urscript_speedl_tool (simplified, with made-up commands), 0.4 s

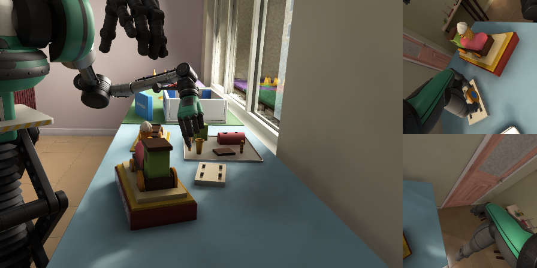R -101 4 460, 0 100 0, 78 0 -62, 96, tips 15 -12 123, 21 106 124, 4 106 125, -13 107 122, -28 104 102. L -22 280 914, 21 98 -2, 6 1 100, 23, tips 15 -20 124, 15 -72 125, 6 -44 66, -10 -40 59, -22 -40 53. Base. Camera 1198, 1 27 96, 100 -5 0

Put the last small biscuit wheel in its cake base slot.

right: speedl(in_tool([0.000, 0.000, 0.000, 0.00, 0.00, 0.00]), a=5)
right: rq_move(0)
right: set_thumb([0.000, 0.000, 0.000])
right: set_index([0.000, 0.000, 0.000])
right: set_middle([0.000, 0.000, 0.000])
right: set_ring([0.000, 0.000, 0.000])
right: set_little([0.000, 0.000, 0.000])
left: speedl(in_tool([0.116, 0.185, -0.044, -0.02, -0.02, -0.06]), a=5)
left: rq_move(234)
left: set_thumb([0.000, 0.000, 0.000])
left: set_index([0.000, 0.000, 0.000])
left: set_middle([0.000, -0.003, -0.005])
left: set_ring([0.000, 0.000, 0.000])
left: set_little([-0.001, -0.003, -0.005])
set_base([0.000, 0.000, 0.000])
